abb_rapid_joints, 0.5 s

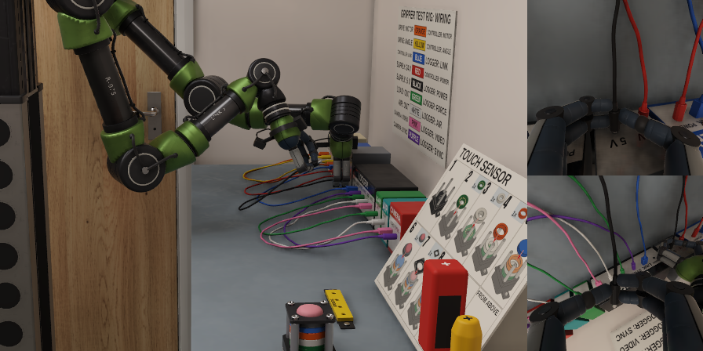R joints -23 11 115 -33 -112 -58, 572 -73 132, 57 24 -79, 14 91 38, 6, tips 0 -12 128, 12 11 130, -12 10 130. L joints -19 40 51 -54 -101 -83, 680 142 40, 4 24 -97, 9 97 24, 6, tips 0 12 128, 12 -11 130, -12 -11 130. Torso joints 645. Base. Camera 292 -1774 527, 10 97 -23, 100 -9 1
T_ROB_R: MoveAbsJ [-23.0,10.6,115.2,-33.0,-111.6,-57.7], vmax, fine, tool0;
T_ROB_R: g_MoveTo 5.6;
T_ROB_R: Set_thumb [0.0,-12.3,128.0];
T_ROB_R: Set_index [11.5,10.5,130.2];
T_ROB_R: Set_middle [-11.5,10.5,130.1];
T_ROB_L: MoveAbsJ [-19.1,40.4,51.4,-53.8,-101.1,-82.6], vmax, fine, tool0;
T_ROB_L: g_MoveTo 5.8;
T_ROB_L: Set_thumb [0.0,11.8,127.8];
T_ROB_L: Set_index [11.5,-10.6,129.8];
T_ROB_L: Set_middle [-11.5,-11.5,130.1];
Set_torso [645.2];
Set_base [0.0,0.0,0.0];

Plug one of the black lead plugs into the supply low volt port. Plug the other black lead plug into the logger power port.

T_ROB_R: MoveAbsJ [-22.9,10.8,114.9,-32.9,-111.5,-57.7], vmax, fine, tool0;
T_ROB_R: g_MoveTo 0.0;
T_ROB_R: Set_thumb [0.0,-3.9,123.5];
T_ROB_R: Set_index [11.5,3.4,126.1];
T_ROB_R: Set_middle [-11.5,3.4,126.8];
T_ROB_L: MoveAbsJ [-18.8,43.0,46.9,-53.5,-99.6,-81.1], vmax, fine, tool0;
T_ROB_L: g_MoveTo 0.0;
T_ROB_L: Set_thumb [0.0,0.5,120.8];
T_ROB_L: Set_index [11.5,-1.6,125.2];
T_ROB_L: Set_middle [-11.5,-1.8,125.4];
